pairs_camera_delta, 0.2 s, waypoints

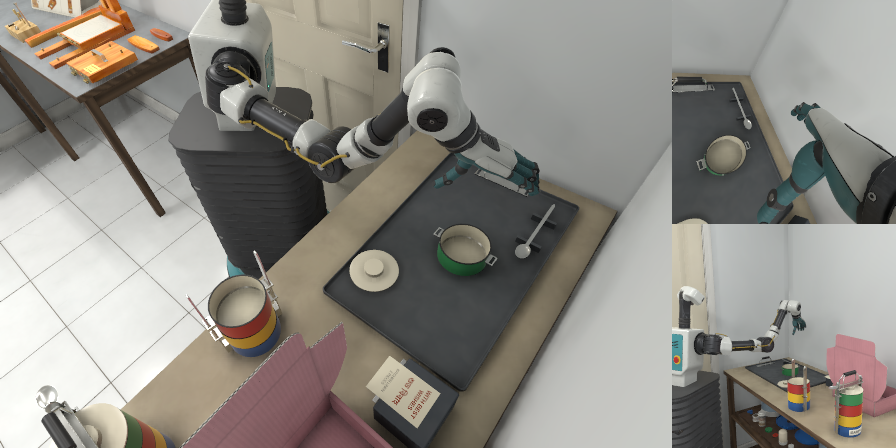R 266 -68 750, 9 62 78, 100 -2 -9, 96, tips 15 -33 110, 21 126 110, 4 127 112, -13 127 108, -30 122 87. Base. Camera 1649, -9 -63 -77

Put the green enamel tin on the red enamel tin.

position x=-2 y=-3 z=+0 rotation rx=-0.2 ry=+0.2 rz=-0.1 thumb thumb_x=+0 thumb_y=+0 thumb_z=+1 middle middle_x=+0 middle_y=+0 middle_z=+0 ring ring_x=+0 ring_y=+0 ring_z=+0 little little_x=+0 little_y=+0 little_z=+0 | base forward=+17 left=-12 turn_left=+4.6
